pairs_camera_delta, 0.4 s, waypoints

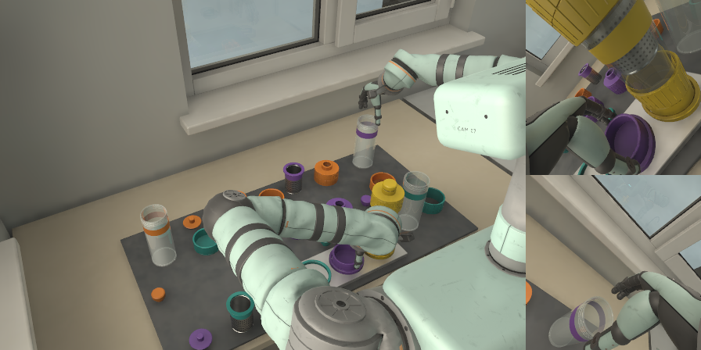R 287 -166 1266, 2 76 65, -31 -61 73, 73, tips 13 -4 105, 18 82 105, 3 82 105. L 193 176 1070, 1 76 65, 39 59 -70, 67, tips 13 -2 104, 18 -84 106, 4 -81 105. Base. Camera 886, -3 -76 -65

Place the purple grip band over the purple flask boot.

R: position x=+0 y=+0 z=+0 rotation rx=+0.0 ry=+0.0 rz=+0.0 grip=+1 thumb thumb_x=+0 thumb_y=+0 thumb_z=+0 index index_x=+0 index_y=+0 index_z=+0 middle middle_x=+0 middle_y=+0 middle_z=-1 | L: position x=-24 y=-46 z=-19 rotation rx=-0.1 ry=+0.4 rz=-0.5 grip=+13 thumb thumb_x=+0 thumb_y=+11 thumb_z=+0 index index_x=+0 index_y=-5 index_z=-1 middle middle_x=+0 middle_y=-5 middle_z=+0 | base forward=+0 left=+0 turn_left=+0.0
